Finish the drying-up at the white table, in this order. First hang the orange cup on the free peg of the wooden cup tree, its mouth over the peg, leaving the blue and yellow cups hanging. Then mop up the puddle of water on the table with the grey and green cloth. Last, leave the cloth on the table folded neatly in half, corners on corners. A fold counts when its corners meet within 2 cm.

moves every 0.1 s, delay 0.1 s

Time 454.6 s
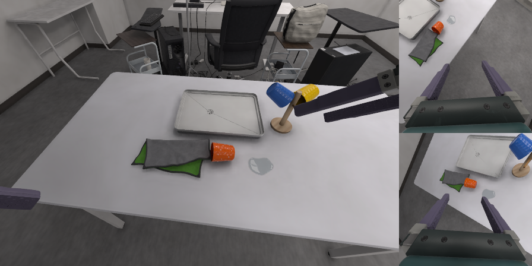C549 R550549305453578541588540525080e591505226 L465540256555582517552482416080e430504192

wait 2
L499502502501500501500
L497504506503499503500
L495506510506499504500
L493508514508499506500
L490509518510498508500
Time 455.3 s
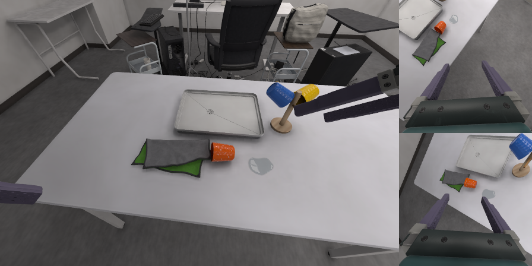C549 R550549305453578541588540525080e591505226 L464541258553582519552486416080e430504192

L488510522513498511500
L486509526516499513500
L484508529518500515500
L482505531521501518500
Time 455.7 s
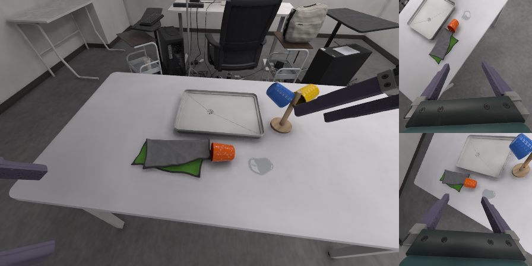C549 R550549304453578541588540525080e591505226 L460545266541584535554508417080e432505191

L481501533523502520500
L482495534525504522500e503503494
L484488535527506524500e503503494
L488480534529509527500e504504493
